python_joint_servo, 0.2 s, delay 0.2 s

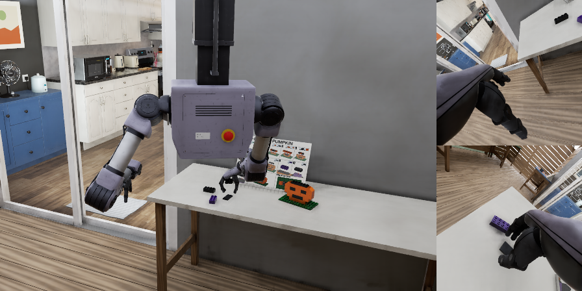R joints 23 -1 71 33 -79 -68, 540 -163 64, -1 0 -100, 40 92 -1, 44, tips 15 18 124, 23 77 125, 5 76 125, -11 40 66, -27 38 60. L joints -31 29 129 12 -59 21, 330 350 148, 0 0 -100, -100 0 0, 96, tips 15 12 123, 26 -105 124, 5 -106 125, -16 -106 122, -40 -102 103. Torso joints 528. Base. Camera -1406 146 929, 95 -12 -30, -12 -99 2
right.servo_j([0.395, -0.024, 1.240, 0.570, -1.383, -1.192])
right.gripper.move(0.044)
right.move_thumb(0.015, 0.018, 0.124)
right.move_index(0.023, 0.077, 0.125)
right.move_middle(0.005, 0.076, 0.125)
right.move_ring(-0.011, 0.040, 0.066)
right.move_little(-0.027, 0.038, 0.060)
left.servo_j([-0.548, 0.500, 2.251, 0.207, -1.025, 0.362])
left.gripper.move(0.096)
left.move_thumb(0.015, 0.012, 0.123)
left.move_index(0.026, -0.105, 0.124)
left.move_middle(0.005, -0.106, 0.125)
left.move_ring(-0.016, -0.106, 0.122)
left.move_little(-0.040, -0.102, 0.103)
torso.move(0.528)
base.move(0.000, 0.000, 0.000)

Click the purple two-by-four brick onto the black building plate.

right.servo_j([0.399, -0.019, 1.237, 0.571, -1.384, -1.193])
right.move_thumb(0.015, 0.017, 0.124)
right.move_ring(-0.011, 0.040, 0.067)
left.servo_j([-0.537, 0.482, 2.250, 0.205, -1.034, 0.347])
base.move(-0.011, 0.031, 0.109)
